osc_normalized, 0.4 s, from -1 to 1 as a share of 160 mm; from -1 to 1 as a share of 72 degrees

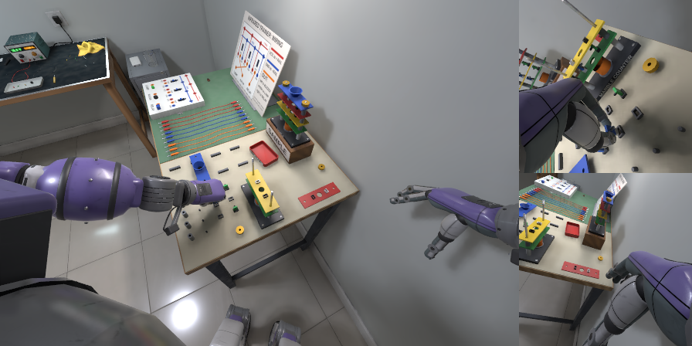R 328 -249 201, -8 16 -98, 91 42 0, 96, tips 15 -12 123, 21 106 124, 4 106 125, -13 107 122. L 340 239 34, 25 20 -95, -60 80 1, 2, tips 15 -35 124, 17 -58 125, 6 -45 62, -10 -43 55. Base. Camera 93 20 606, 56 16 -82, 27 -96 0

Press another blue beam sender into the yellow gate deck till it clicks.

[0.000, 0.000, 0.000, 0.000, 0.000, 0.000, -1.00, 0.000, 0.000, 0.000, 0.000, 0.000, 0.000, 0.000, 0.000, 0.000, 0.000, 0.000, 0.000, -0.003, -0.002, -0.018, 0.002, -0.007, -0.001, 1.00, 0.008, -0.003, -0.001, 0.000, 0.000, 0.000, 0.000, 0.000, 0.000, 0.000, 0.000, 0.000, 0.000, 0.000, 0.000]
